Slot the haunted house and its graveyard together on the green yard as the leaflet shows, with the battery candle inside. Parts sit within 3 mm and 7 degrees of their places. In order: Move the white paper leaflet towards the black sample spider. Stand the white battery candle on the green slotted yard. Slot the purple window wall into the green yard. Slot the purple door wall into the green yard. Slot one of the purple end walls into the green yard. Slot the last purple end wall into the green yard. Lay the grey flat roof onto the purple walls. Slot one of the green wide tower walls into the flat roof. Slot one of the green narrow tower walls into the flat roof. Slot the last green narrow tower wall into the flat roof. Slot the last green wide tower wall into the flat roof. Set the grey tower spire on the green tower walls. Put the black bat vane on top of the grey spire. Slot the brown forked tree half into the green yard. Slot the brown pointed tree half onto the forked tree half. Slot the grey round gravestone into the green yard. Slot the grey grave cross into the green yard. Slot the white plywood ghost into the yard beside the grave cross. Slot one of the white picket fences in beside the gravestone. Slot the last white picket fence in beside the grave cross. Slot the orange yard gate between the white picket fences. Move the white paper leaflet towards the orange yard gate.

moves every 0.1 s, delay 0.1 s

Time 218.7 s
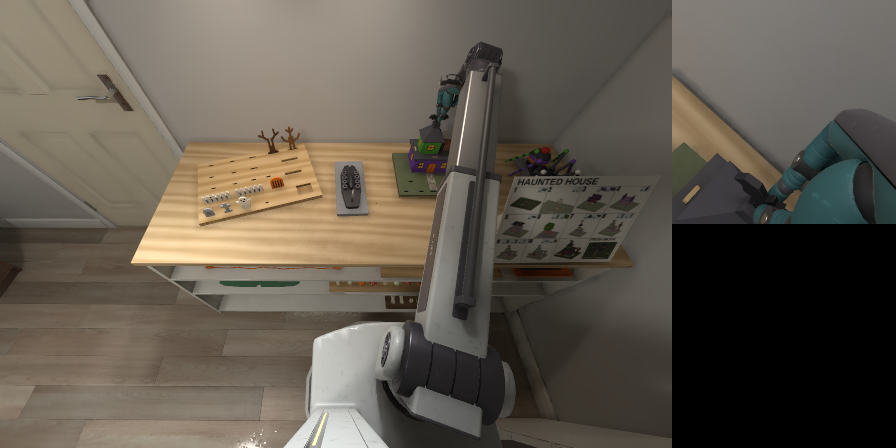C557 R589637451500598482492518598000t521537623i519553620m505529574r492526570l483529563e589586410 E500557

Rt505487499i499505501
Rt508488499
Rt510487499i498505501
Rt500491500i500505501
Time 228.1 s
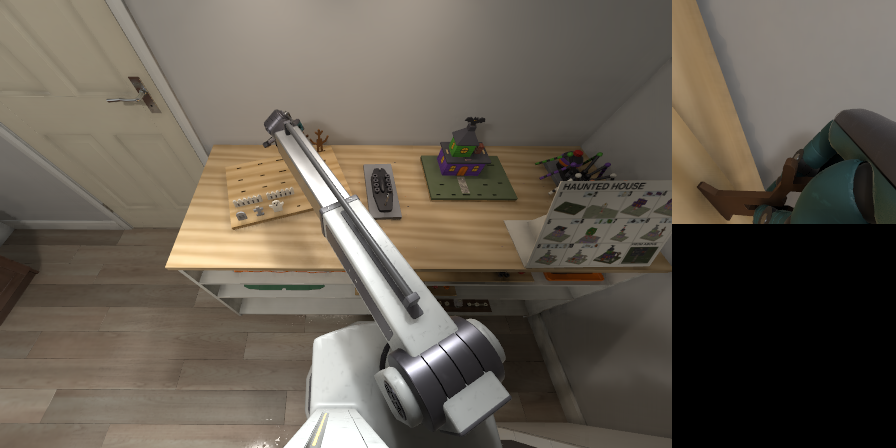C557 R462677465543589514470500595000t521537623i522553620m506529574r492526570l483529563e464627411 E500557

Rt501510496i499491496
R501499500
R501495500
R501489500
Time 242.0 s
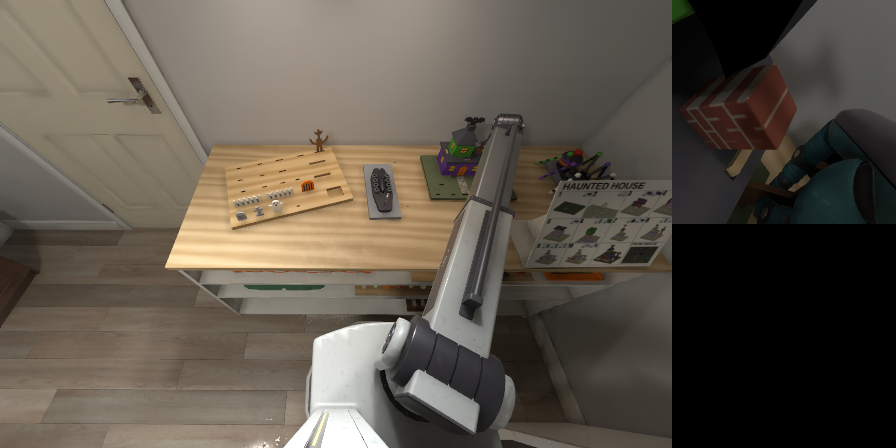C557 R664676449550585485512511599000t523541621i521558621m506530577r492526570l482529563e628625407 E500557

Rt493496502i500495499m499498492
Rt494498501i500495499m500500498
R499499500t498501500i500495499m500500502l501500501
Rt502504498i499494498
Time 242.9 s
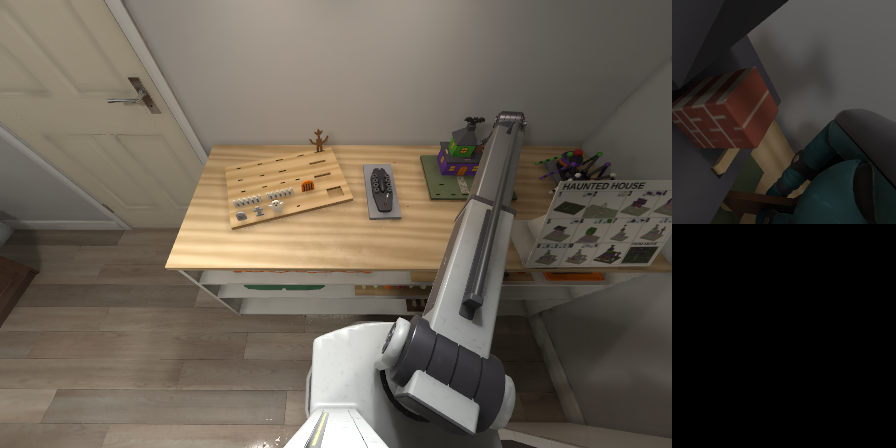C557 R664674449550585485512511599000t520537623i521554621m506529574r492526570l482529563e628623407 E500557

R512492498t506510497i501498499m500501500
R514493498t502508498i500492498
R516494498t499504498i499494498m499499499
R515495498
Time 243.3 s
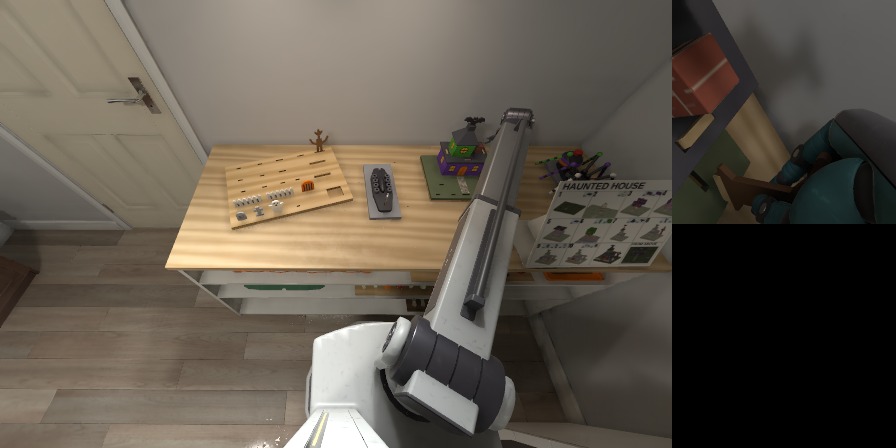C557 R669671448550585485512511599000t525542622i522557622m506530574r492526570l482529563e634621407 E500557

R513496498
R508497499
hold
hold
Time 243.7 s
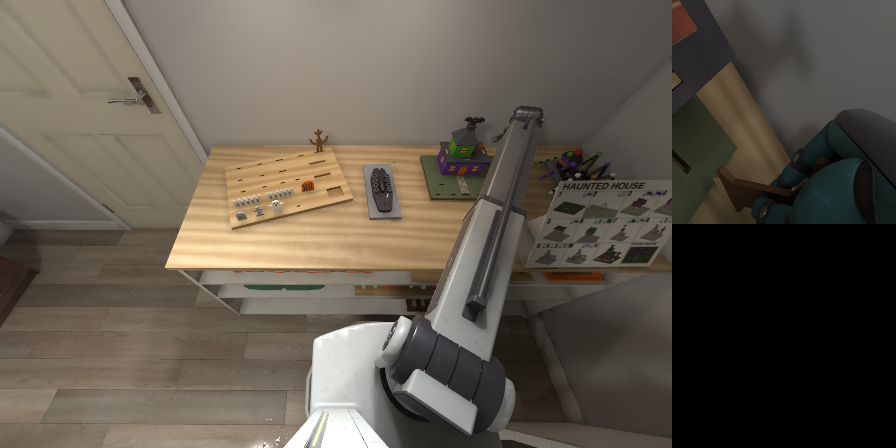C557 R674669448550585485512511599000t524541622i521556621m505529574r492526570l482529563e637619406 E500557

R500500500
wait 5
R499488500
R499478500499499500500
R496485502498493500500
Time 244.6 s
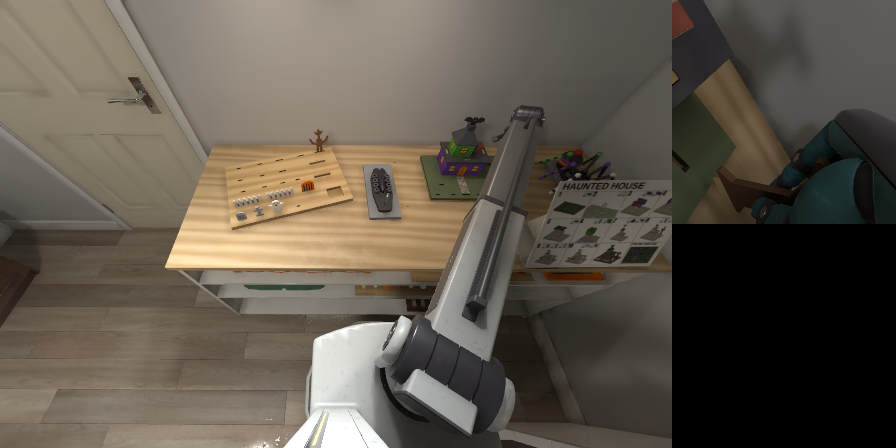C557 R674666448550585485512511599000t524540622i521556621m505529574r492526570l482529563e637616406 E500557

R494502503497488500500
R493511503496485500500
R493511503496486500500
R494513502497490500500
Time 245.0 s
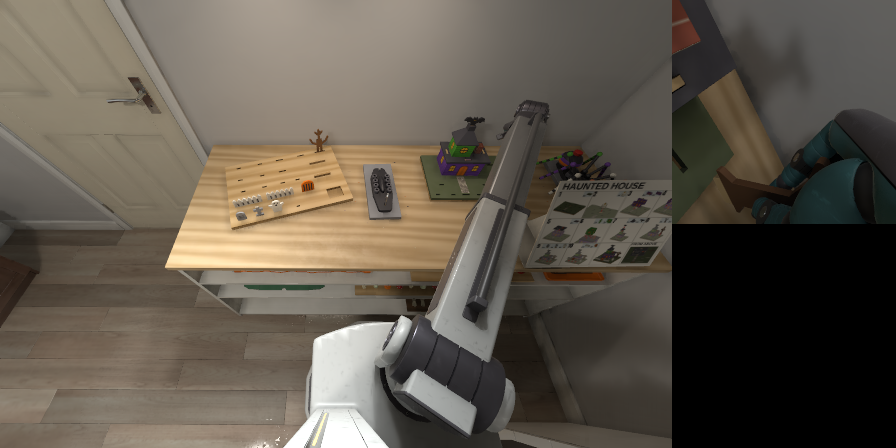C557 R672667449552585489495516599000t524540622i521556621m505529574r492526570l482529563e638617406 E500557

R496514501498494500500
R499513501
R500510501
hold
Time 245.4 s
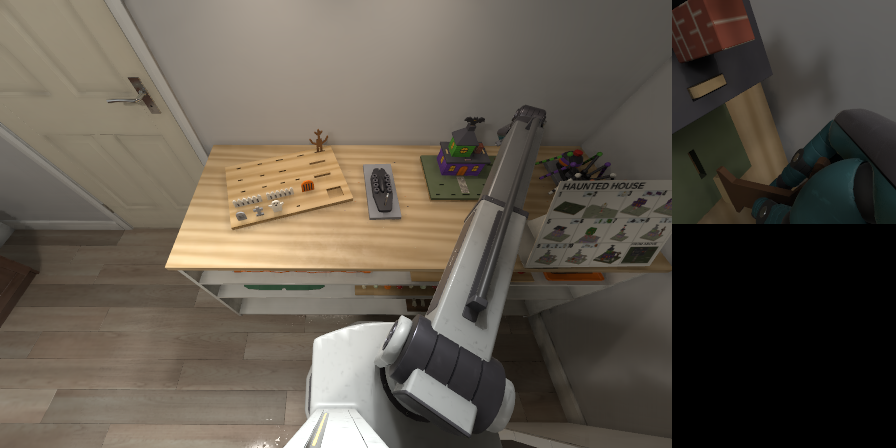C557 R671672449553584491488518598000t524540622i521556621m505529574r492526570l482529563e638621406 E500557

hold
hold
R493504501500499500500
R488507501
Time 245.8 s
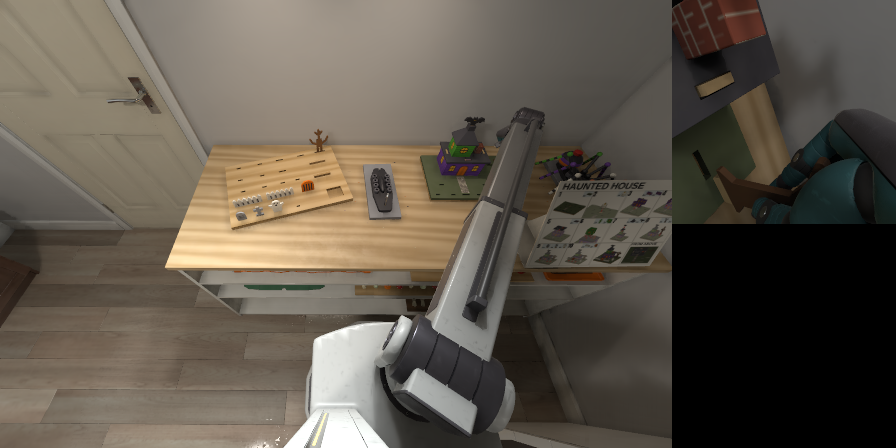C557 R670673449553584491487518598000t524540622i521556621m505529574r492526570l482529563e638622406 E500557

R485507501
R488504501
R492503500
R497503500
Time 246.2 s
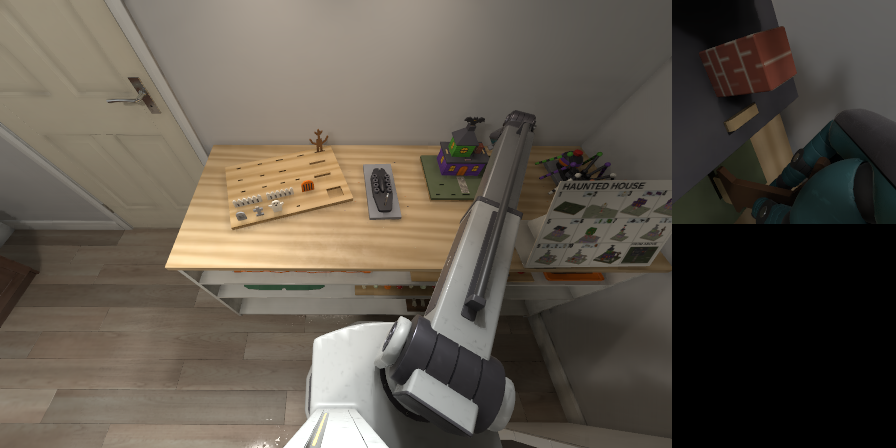C557 R665676449553584492487518597000t524540622i521556621m505529574r492526570l482529563e633624406 E500557

R499505500
R500508501
R500509501
R500508500
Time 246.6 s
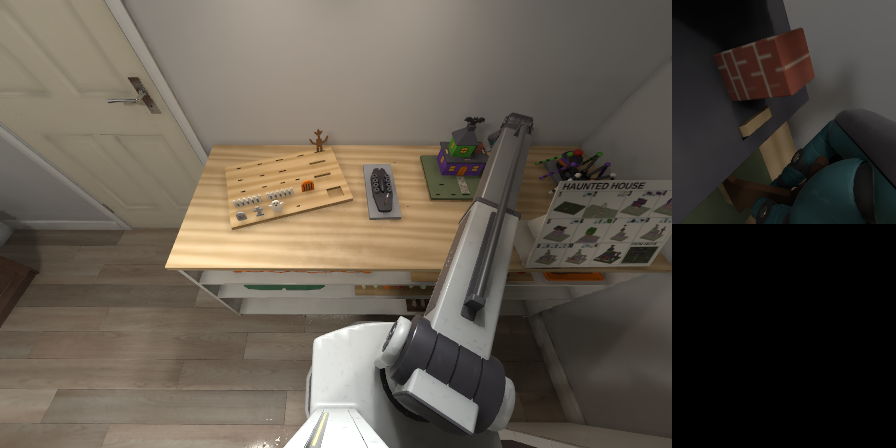C557 R665679450553584491487518597000t524540622i521556621m505529574r492526570l482529563e633626406 E500557

R500505500
hold
hold
Rt501488500i499505501
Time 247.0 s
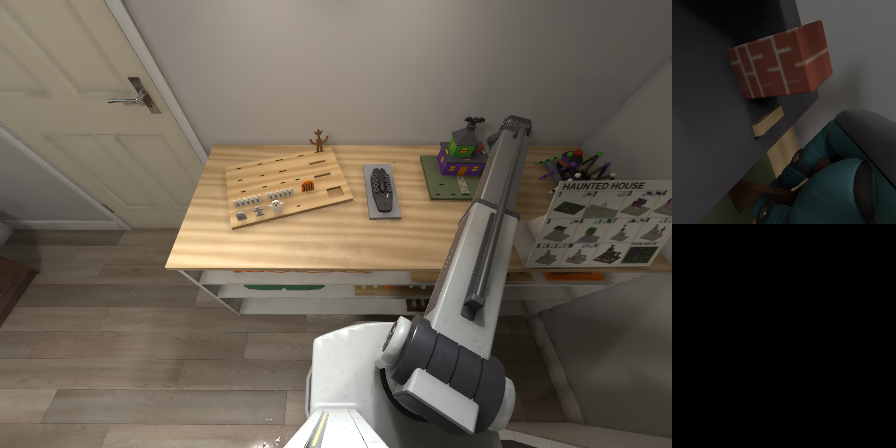C557 R665680449553584492487518597000t524540622i521556621m505529574r492526570l482529563e633627406 E500557

Rt502489499
Rt503488499i499505501
R499500500500500499500t499491500i500505501
Rt497496501i501505501
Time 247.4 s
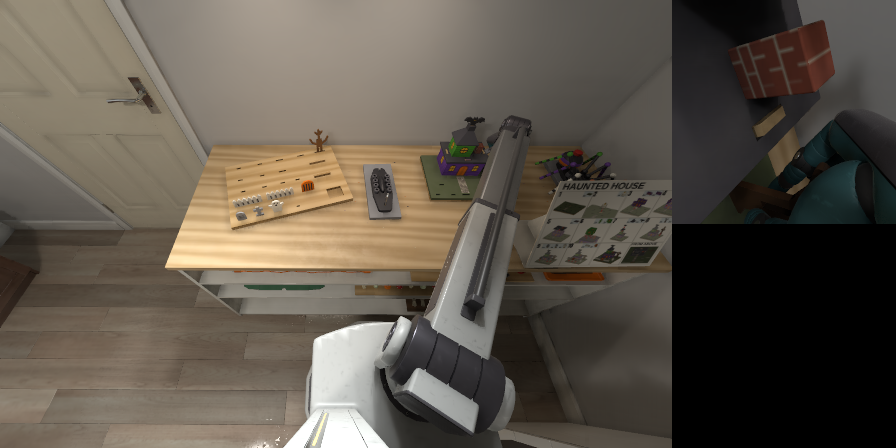C557 R665680449553584491487518597003t526527621i520562623m505529574r492526570l482529563e633628406 E500557

Rt496499501i501505501
R500499501i500505500
Ri500505500
Rt499501500i500505500
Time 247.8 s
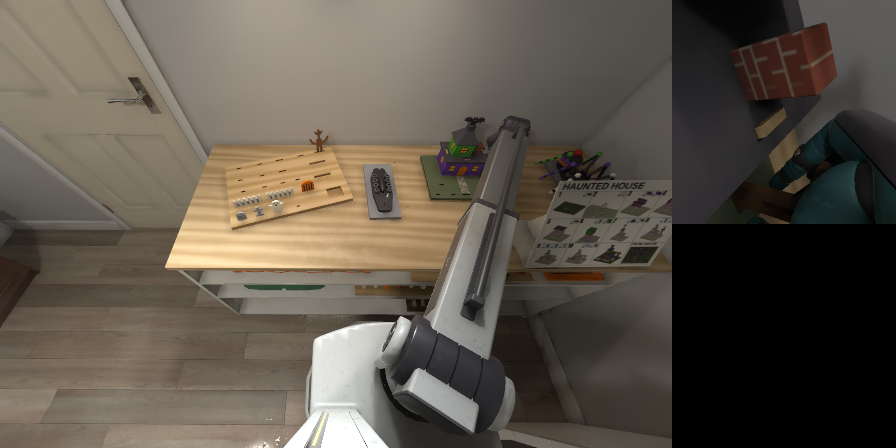C557 R665680450554584491487518597008t522526622i521568623m505529574r492526570l482529563e633627406 E500557

R500500500i500505500
Ri500505500
hold
R500499500i501500500
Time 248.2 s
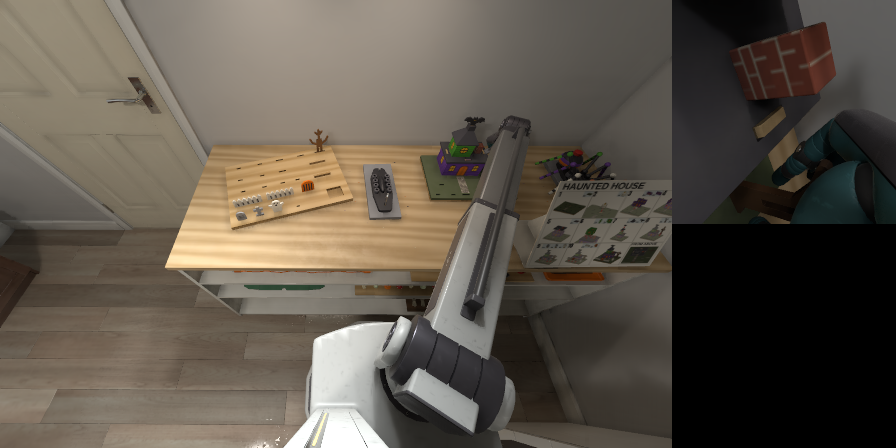C557 R665680449554584492487518597010t521527622i521574624m505529574r492526570l482529563e633628406 E500557

R500492500i500496500
R500485500
R499479500i500499500
R499478500i500503500
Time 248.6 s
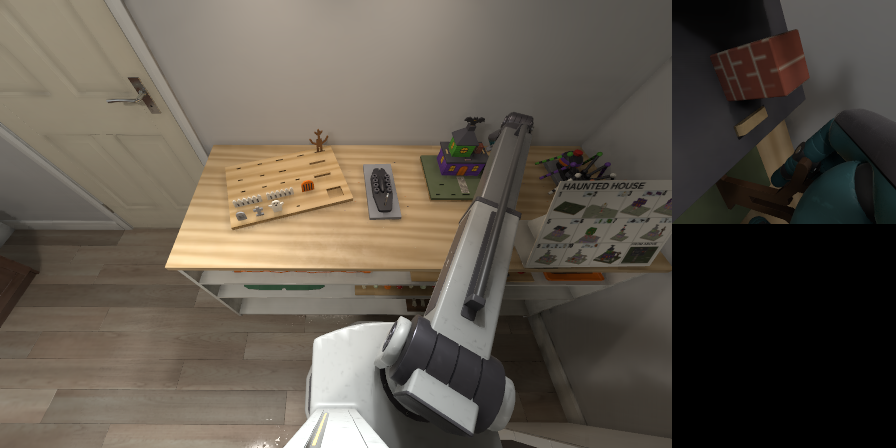C557 R665675449554584492487518597008t521527622i521571624m505529574r492526570l482529563e633623406 E500557

R500477501
R500477501i500502500
R500479500i500498500
R500481500i500497500
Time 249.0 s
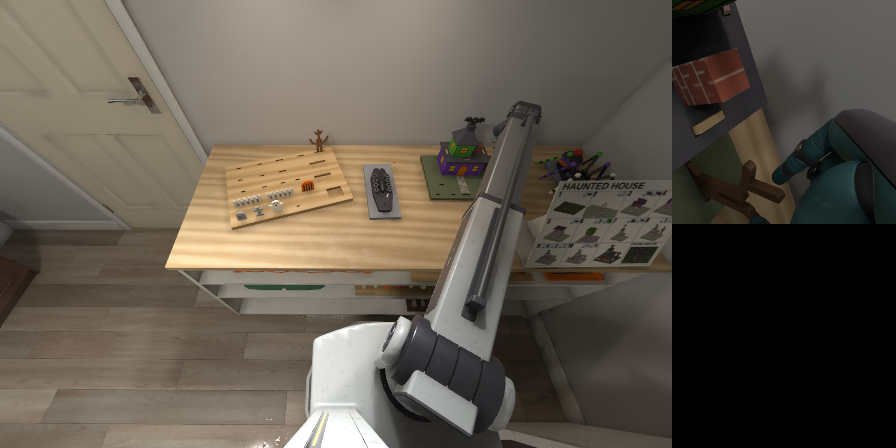C557 R665665449554584492487518597009t521527622i521573624m505529574r492526570l482529563e633615406 E500557

R500489500i500498500
Ri500502500
hold
hold
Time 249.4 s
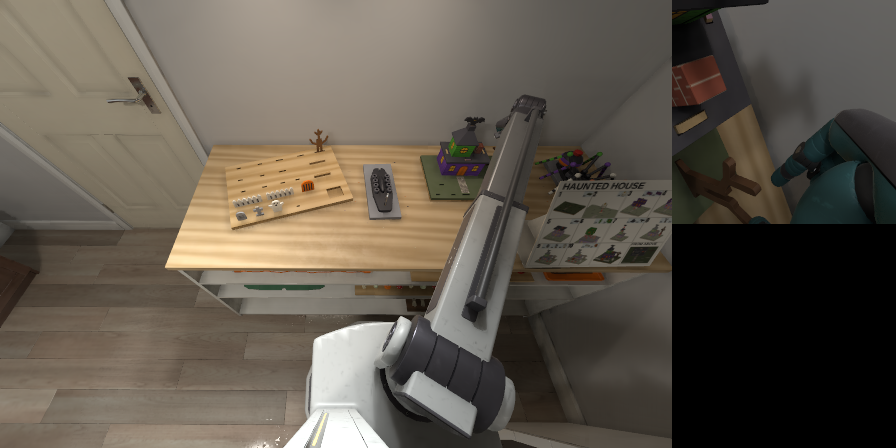C557 R665662449554584492487518597009t521527622i521573624m505529574r492526570l482529563e633612406 E500557

R500487501i500501500
R499473500
R499461500
R498456500i500499500
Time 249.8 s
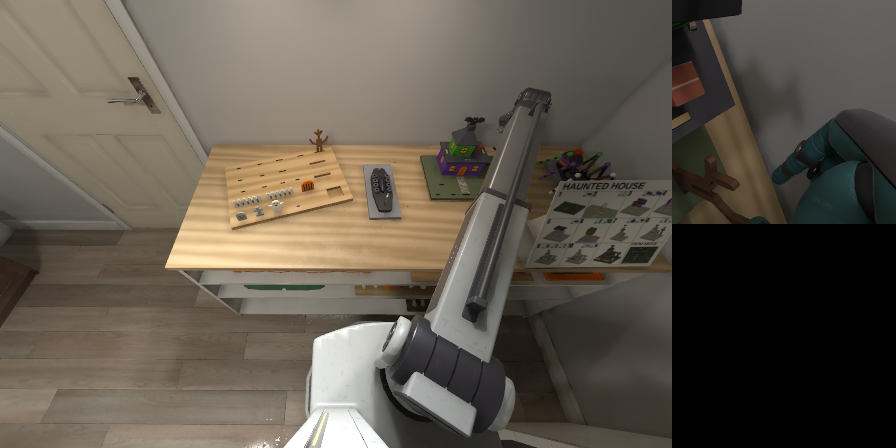C557 R665653449554584492487518597010t521527622i521574624m505529574r492526570l482529563e633604405 E500557

R494452502500500501500
R487453503
R473461507500499502500i500501500
R460472510500499504500
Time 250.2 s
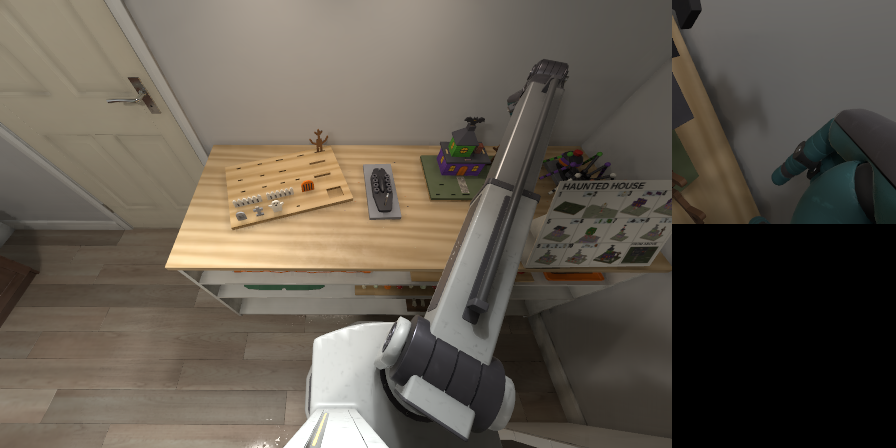C557 R659635451552585492486518597009t521527622i521573624m505529574r492526570l482529563e629588407 E500557

R451486512500499505500
R445497513501499505500
R443503513501498505500
R443504513500498505500
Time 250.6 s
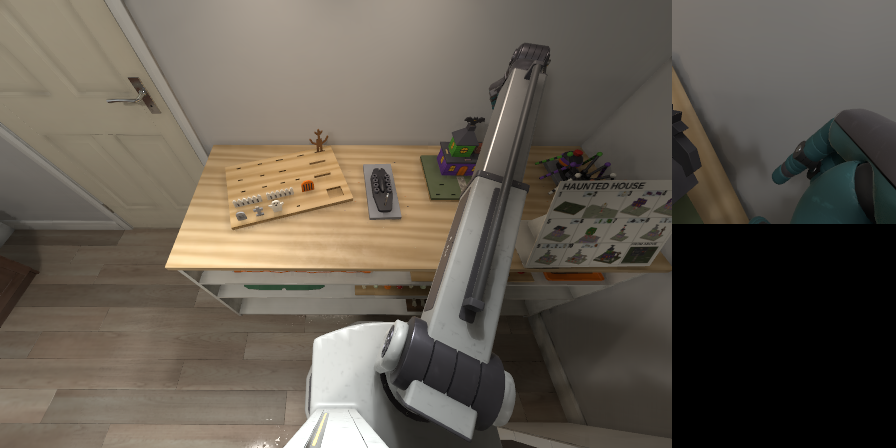C557 R637632456547588494483516597010t521527622i521574624m505529574r492526570l482529563e613584410 E500557

R443504513500499505500
R443504512501499506500
R442504511501499506500
R443503510500498506500
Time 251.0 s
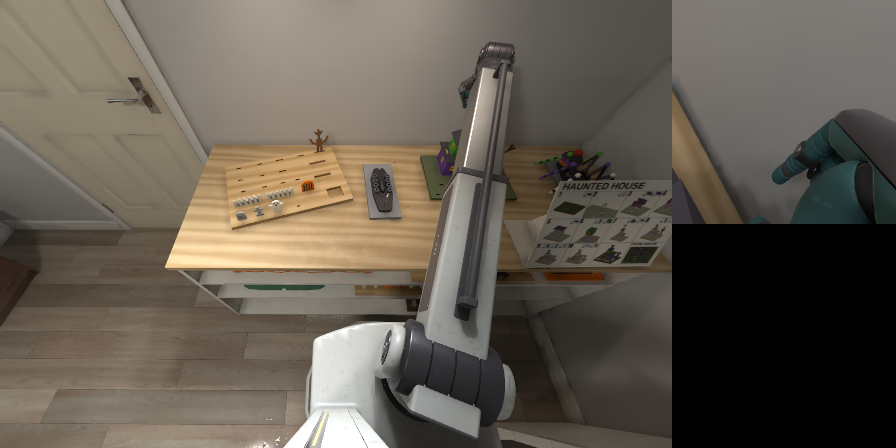C557 R613633461540591495481514597010t521527622i521574624m505529574r492526570l482529563e595585413 E500557

R443503510500498506500
R444504510500499506500
R444504509501499505500
R443504509501499505500
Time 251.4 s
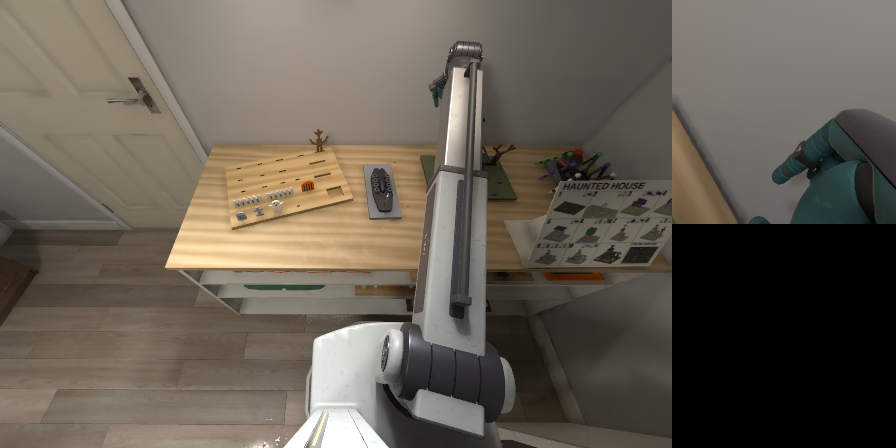C557 R589635465533594496478512597010t521527622i521574624m505529574r492526570l482529563e578586416 E500557

R442504508501499506500
R442504507500499506500
R443503506500498506500
R443503506500498505500
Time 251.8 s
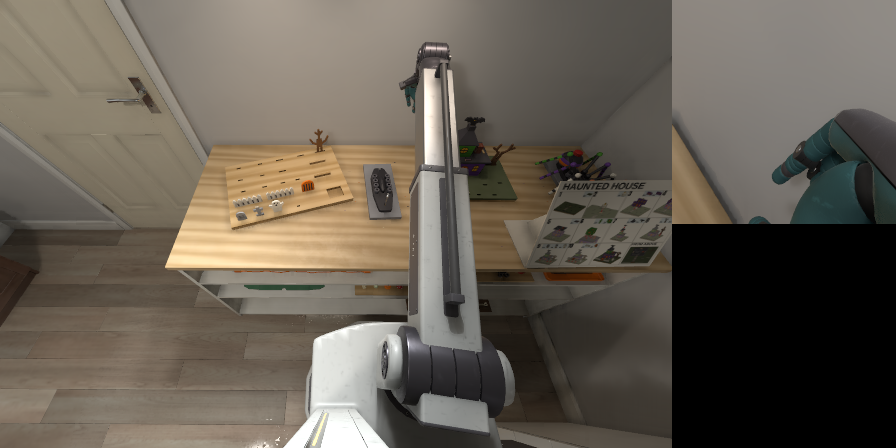C557 R565637467526596497475510596010t521527622i521574624m505529574r492526570l482529563e560587418 E500557

R443504506501499506500
R443504505501499506500
R443504504501499506500
R443504504500499505500
